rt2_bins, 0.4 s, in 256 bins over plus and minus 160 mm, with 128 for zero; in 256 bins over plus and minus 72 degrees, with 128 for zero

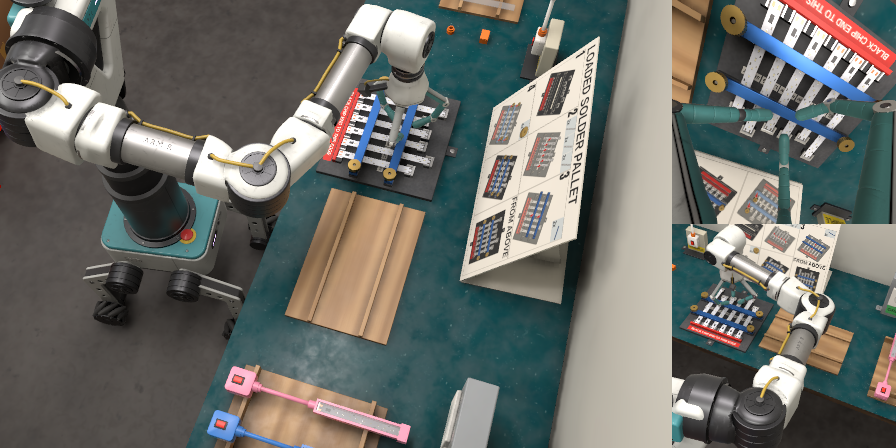R 639 46 37, 1 0 -100, 19 98 0, 35, tips 0 -23 168, 20 12 168, -21 12 168. Base. Camera 674 -793 1253, -10 45 -89, 99 15 -4

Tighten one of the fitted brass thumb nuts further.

0 121 81 127 128 128 202 204 128 128 128 128 128 128 128 128 128 128 128 128
